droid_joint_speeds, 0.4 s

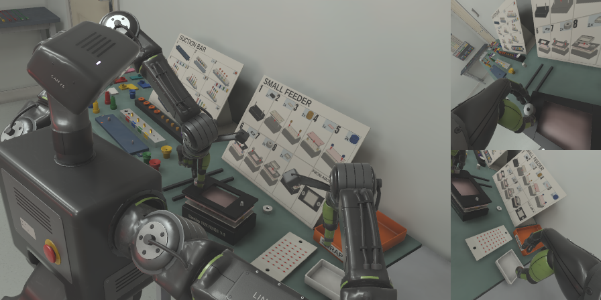R joints 137 91 -118 126 93 -68 12, 382 -327 963, 1 1 -100, 90 43 1, 40, tips 15 19 124, 23 74 125, 6 74 125, -10 40 66, -21 40 59. L joints 127 5 -118 116 97 -88 150, 387 54 911, 1 1 -100, -62 -78 -1, 31, tips 15 -22 124, 24 -67 124, 6 -68 125, -10 -43 56, -22 -42 51. Torso joints 320. Base. Camera -315 -624 1563, 66 56 -50, 67 -74 5

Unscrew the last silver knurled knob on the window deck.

[0.00, 0.00, 0.00, 0.00, 0.00, 0.00, -0.01, 0.58, 0.000, 0.000, 0.000, 0.000, 0.000, 0.000, 0.000, 0.000, 0.000, 0.000, 0.000, 0.000, 0.000, 0.000, 0.000, -0.03, 0.73, -0.02, 0.63, -1.10, 0.78, -1.58, 0.66, 0.000, 0.000, 0.000, -0.003, -0.006, 0.003, 0.000, -0.004, 0.000, 0.000, 0.003, 0.010, 0.000, 0.004, 0.007, -0.001, 0.000, 0.000, 0.000]
